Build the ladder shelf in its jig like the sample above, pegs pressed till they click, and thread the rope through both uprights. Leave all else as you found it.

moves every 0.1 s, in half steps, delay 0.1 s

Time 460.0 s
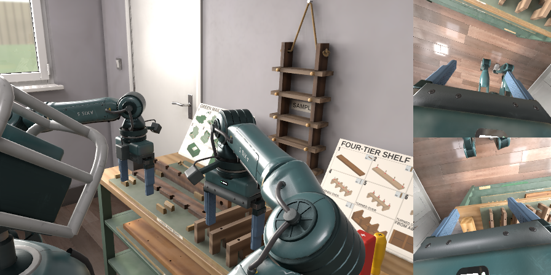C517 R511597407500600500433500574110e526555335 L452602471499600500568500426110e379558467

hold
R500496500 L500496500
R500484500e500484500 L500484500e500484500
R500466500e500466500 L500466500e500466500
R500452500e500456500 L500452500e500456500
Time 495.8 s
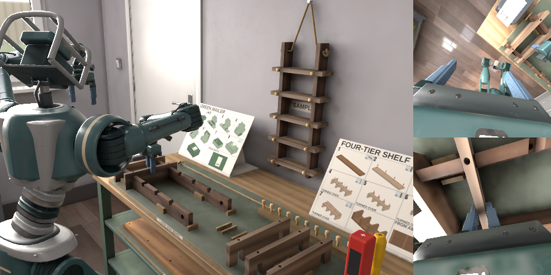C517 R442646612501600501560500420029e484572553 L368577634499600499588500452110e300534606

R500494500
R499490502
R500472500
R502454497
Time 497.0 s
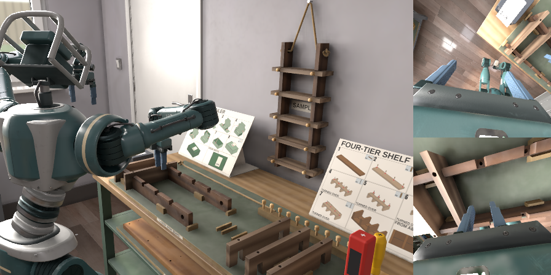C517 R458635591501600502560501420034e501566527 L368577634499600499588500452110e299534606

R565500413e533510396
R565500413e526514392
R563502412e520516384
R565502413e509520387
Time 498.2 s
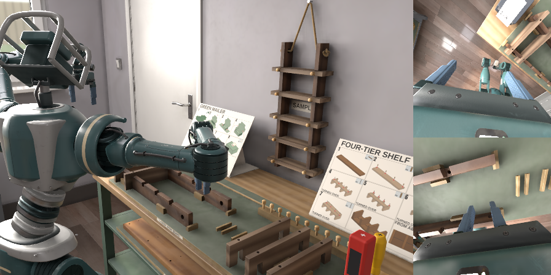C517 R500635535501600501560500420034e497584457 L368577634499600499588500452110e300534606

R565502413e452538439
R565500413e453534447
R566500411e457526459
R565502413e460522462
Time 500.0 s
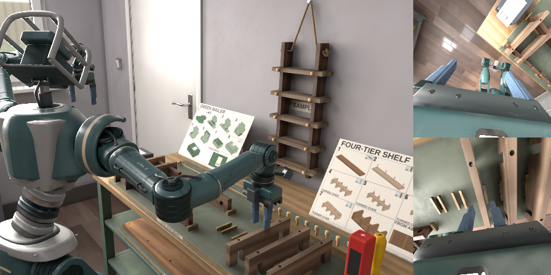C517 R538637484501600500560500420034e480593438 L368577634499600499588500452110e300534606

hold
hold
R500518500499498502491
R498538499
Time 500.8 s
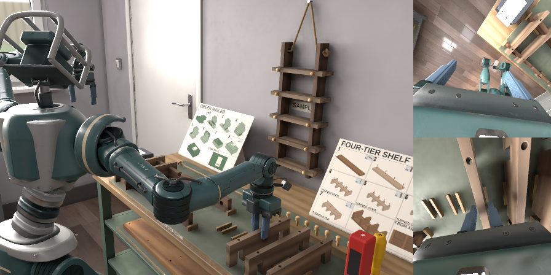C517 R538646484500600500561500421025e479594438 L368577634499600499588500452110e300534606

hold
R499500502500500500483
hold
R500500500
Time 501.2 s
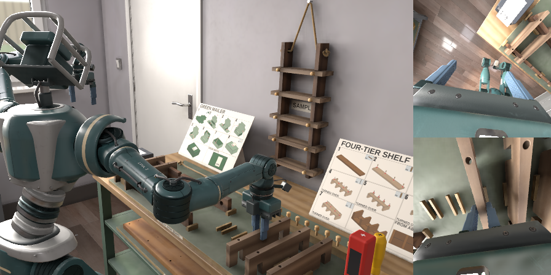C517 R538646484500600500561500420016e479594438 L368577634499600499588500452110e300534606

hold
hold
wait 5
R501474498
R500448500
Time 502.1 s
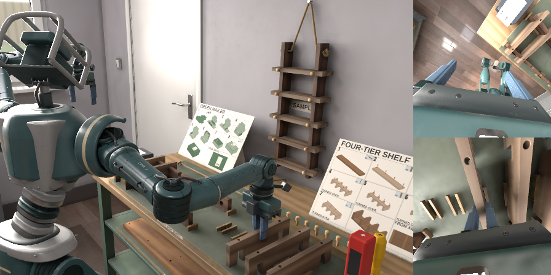C517 R538645484500600500561500420015e479594438 L368577634499600499588500452110e300534606

R491438511e508500507
R481444524e507492504
R467460543e508480502
R455474561
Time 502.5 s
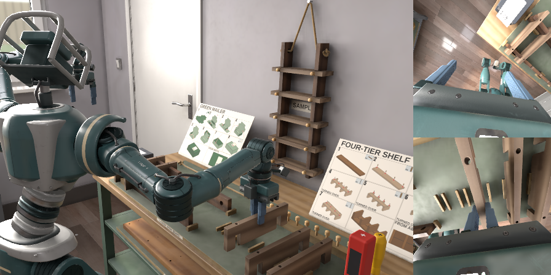C517 R534633489501600500561500420015e480591438 L368577634499600499588500452110e300534606

R444480576
R437480584502502501500
R433484586e526492522
R432488588e533494531
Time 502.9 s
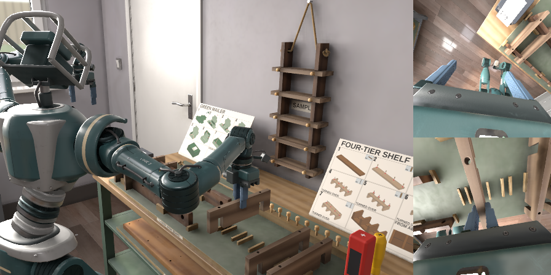C517 R521629506501600500560500420015e485589442 L368577634499600499588500452110e300534606

R434494589
R434498589
R435500587
R435498587
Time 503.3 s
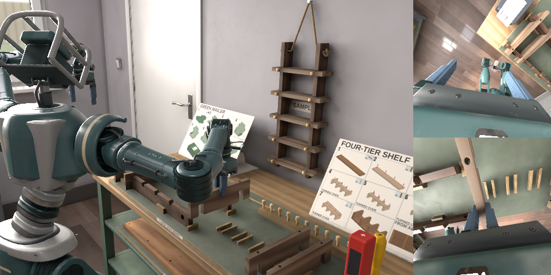C517 R507629525501600500560500420015e494585452 L368577634499600499588500452110e300534606

R434498589
R434500589
R436500590
R435500587
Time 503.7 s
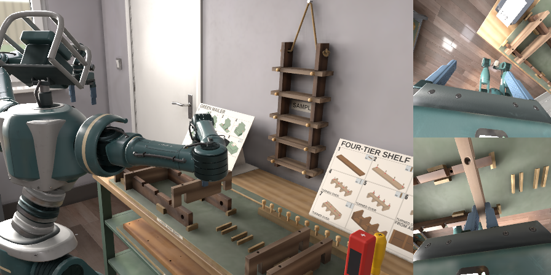C517 R493629543501600500560500420015e503578469 L368577634499600499588500452110e300534606

R435498587e528468610
R434498589e521464610
R436498590500500500500
R437500588
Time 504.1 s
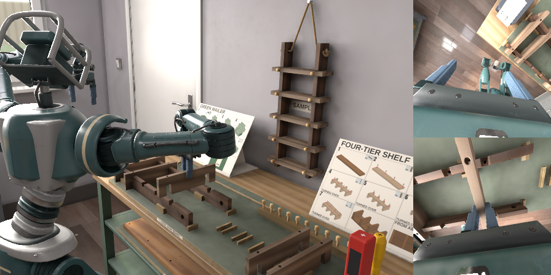C517 R479629562501600500560500420015e508572493 L368577634499600499588500452110e300534606

R436500590
R434500589
R435500587
R437504584e471488601
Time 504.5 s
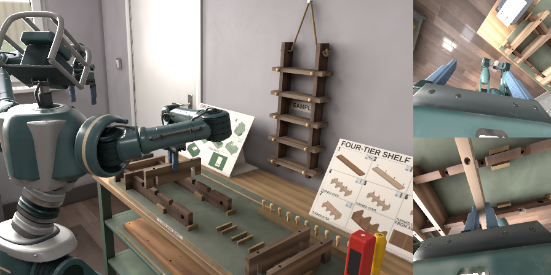C517 R465629581500600500560499420015e505568518 L368577634499600499588500452110e300534606

R450506568e471492580
R463506550e475496557
R482504527
hold
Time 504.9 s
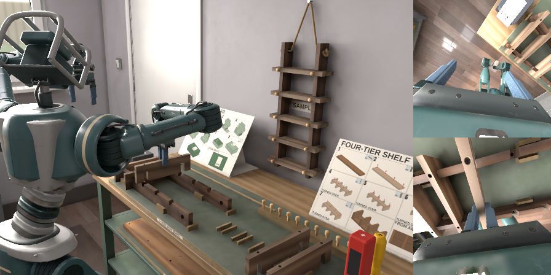C517 R456630592500600500560500420015e499567531 L368577634499600499588500452110e300534606

R500498500
hold
R500502500
R501516498
R502534497
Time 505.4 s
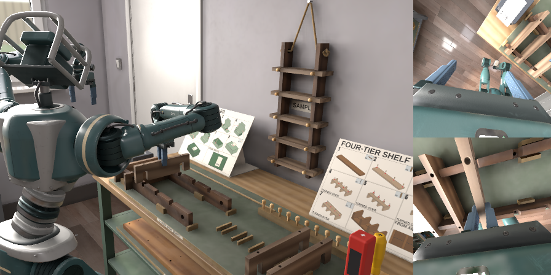C517 R456630592500600500560500420015e499568531 L368577634499600499588500452110e300534606

R501548498
R500552500
R500546500
R500534500
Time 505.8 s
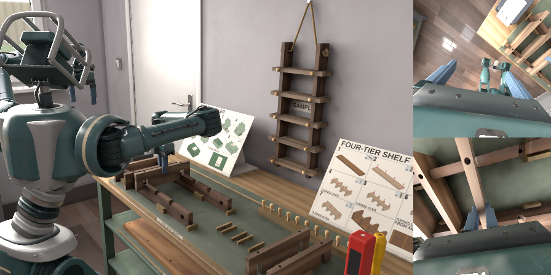C517 R456641592500600500560500420015e500573532 L368577634499600499588500452110e300534606

R500528500
R501526498
R501516498
hold
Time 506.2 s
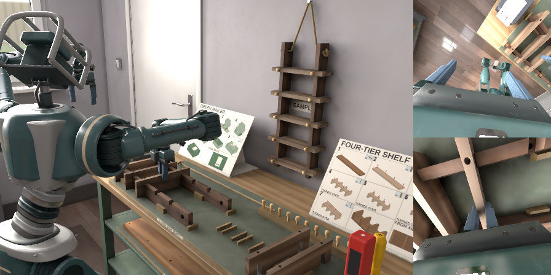C517 R456646592500600500560500420015e500575533 L368577634499600499588500452110e300534606

hold
R500502500500500500519
R500500500
R500498500
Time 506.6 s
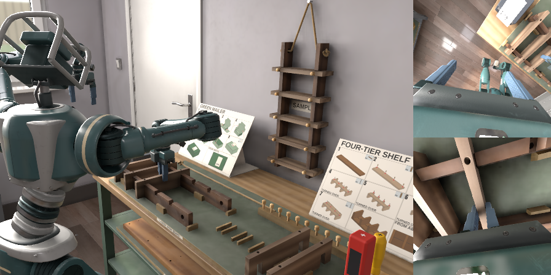C517 R456646592500600500560500420026e500575533 L368577634499600499588500452110e300534606

R500494500
R500492500
R500488500
R500472500
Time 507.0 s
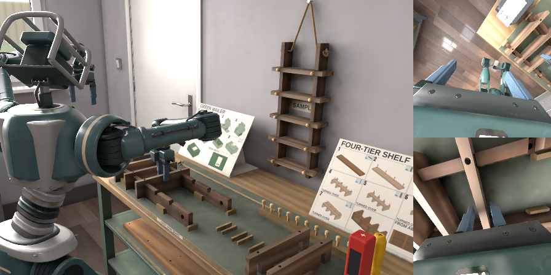C517 R456645592500600500560500420034e500575533 L368577634499600499588500452110e300534606

R502454497
R513452482
R525460466e516478456
R540478447e524488435
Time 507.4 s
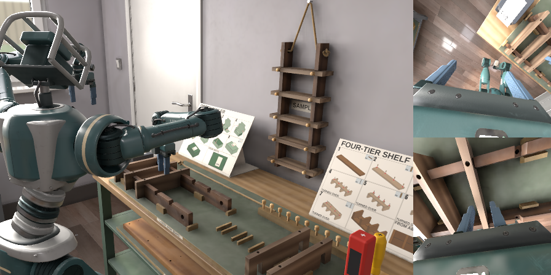C517 R459636588500600500560500420034e502570527 L368577634499600499588500452110e300534606

R552492431e528496412
R560500417
R565502413
R567502410
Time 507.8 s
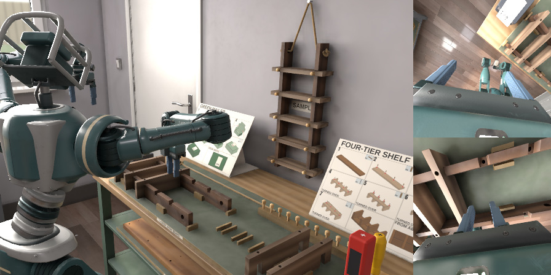C517 R471635572500600501560501420034e507571506 L368577634499600499588500452110e300534606

R567502410
R567500410
R567500410
R569500411
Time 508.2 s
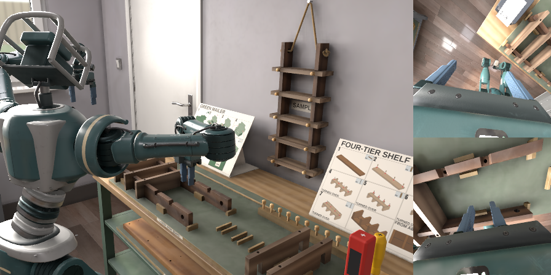C517 R486635553500600501560500420034e507577480 L368577634499600499588500452110e300534606

R566502411
R567502410
R569502411
R569500411
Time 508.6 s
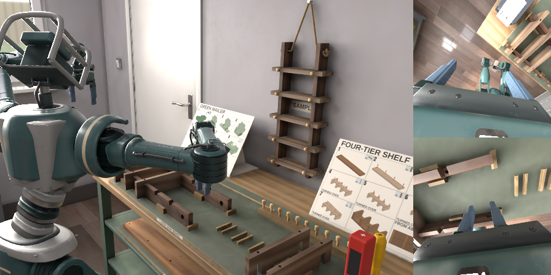C517 R501635534500600501560500420034e498583458 L368577634499600499588500452110e300534606

R567500410
R567500410e451524441
R569502411e456526453
R568502412e459522460
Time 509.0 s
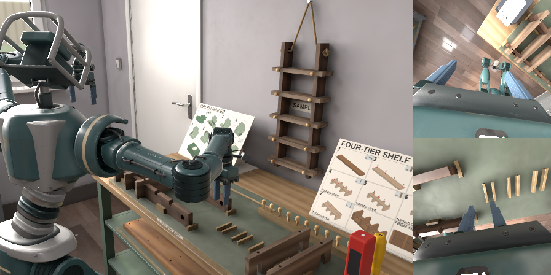C517 R515635514500600501560500420034e488588445 L368577634499600499588500452110e300534606

R567502410e464516467
R567500410
R569500411
R569500411
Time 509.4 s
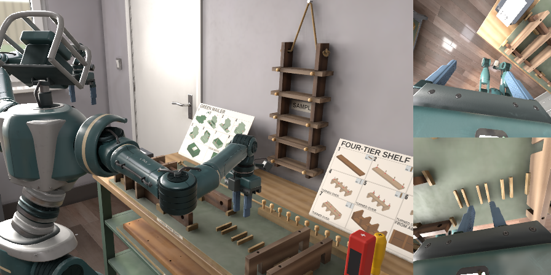C517 R530635495500600500560500420034e481590439 L368577634499600499588500452110e300534606

R569500411e489502491
R567502410e498504499
R565504413e503498502
R555506430e509494505
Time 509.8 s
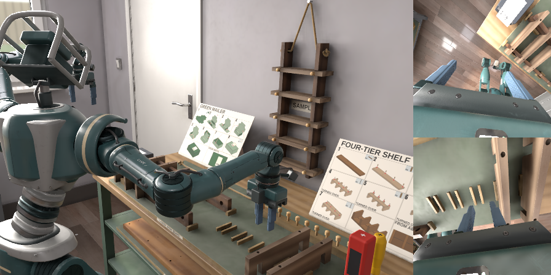C517 R544636476500600501560501420034e480590438 L368577634499600499588500452110e300534606

R541504450e508500507
R522502474e504502505
Re503496502
hold
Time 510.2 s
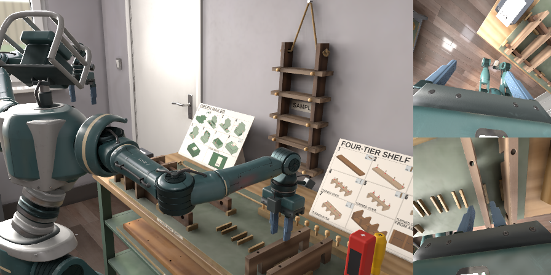C517 R549637469500600500560500420034e481589439 L368577634499600499588500452110e300534606

hold
hold
hold
R500520500500498500491
R500540500
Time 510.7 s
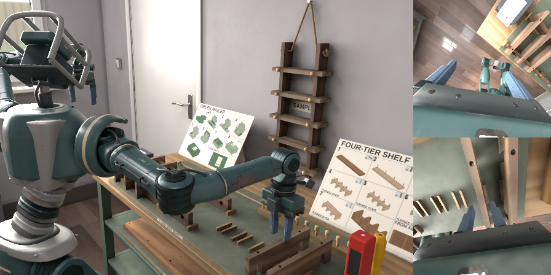C517 R549637469500600500560500420033e481589439 L368577634499600499588500452110e300534606

R498546499
R500540500
R500524500
hold
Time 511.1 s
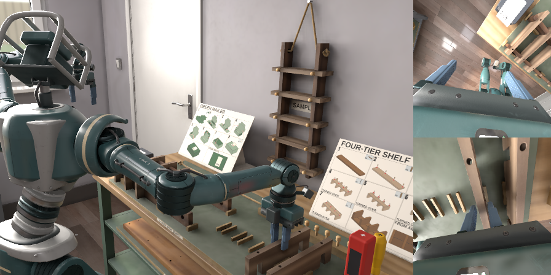C517 R549646469500600500561500421025e481589439 L368577634499600499588500452110e300534606

hold
R500500500501500498483
R500500500e498506499
R500500500500500500500e499510502
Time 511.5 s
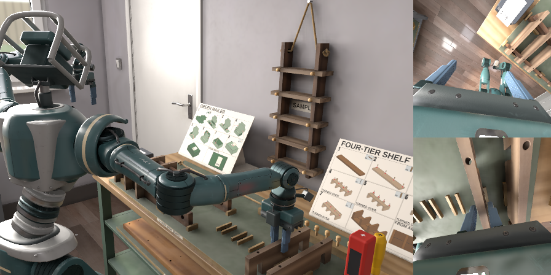C517 R549646469501600500561500421018e481590438 L368577634499600499588500452110e300534606

Re503502502
hold
hold
hold
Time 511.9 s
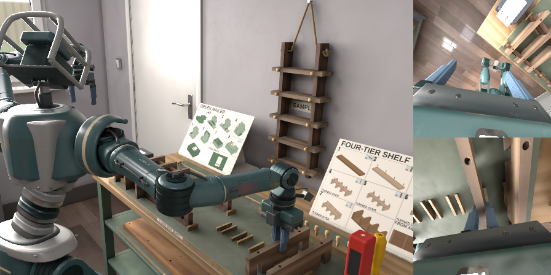C517 R549646469500600500561500421015e481590438 L368577634499600499588500452110e300534606

hold
hold
R500474500
R499448502
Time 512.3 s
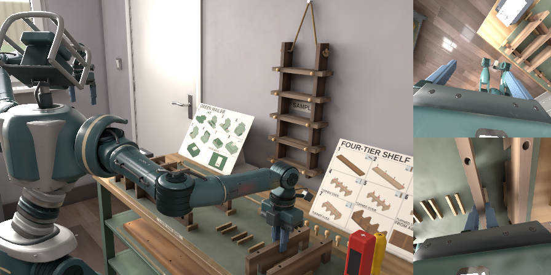C517 R549645469500600500561500421015e481590438 L368577634499600499588500452110e300534606

R490438513e502496501
R479444527e500500500
R464458549e497502498
R450474566e497504498
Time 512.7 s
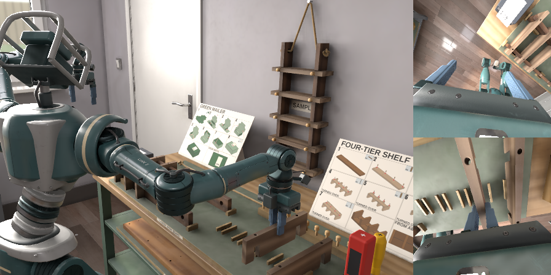C517 R545633475501600500561500421015e480589438 L368577634499600499588500452110e300534606

R439480580500502500500e498502499
R433482586e505490503
R431484589e510480506
R430490591e516486512
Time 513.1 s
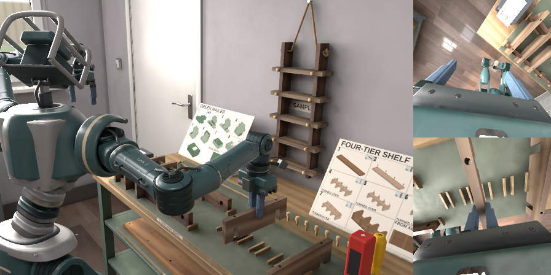C517 R532629492501600500560499420015e481588438 L368577634499600499588500452110e300534606

R432496592
R432498592
R431500594
R431500594
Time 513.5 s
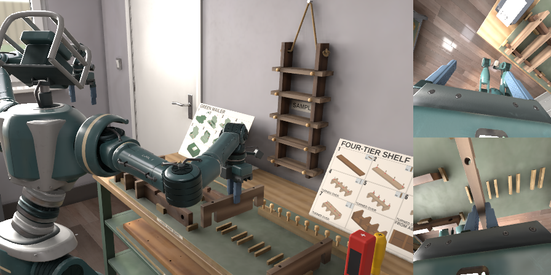C517 R517629512501600500560499420015e487585444 L368577634499600499588500452110e300534606

R432500592
R432498592
R432498592
R432500592
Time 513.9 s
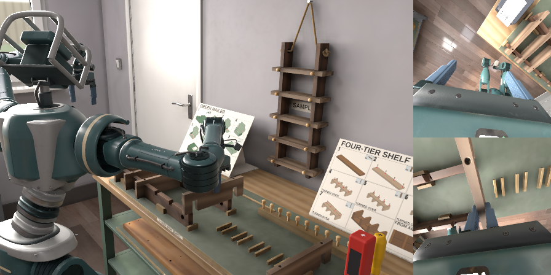C517 R502629532501600500560499420015e497581457 L368577634499600499588500452110e300534606

R433500590
R433500590
R432498592e534476608
R432500592e526474617
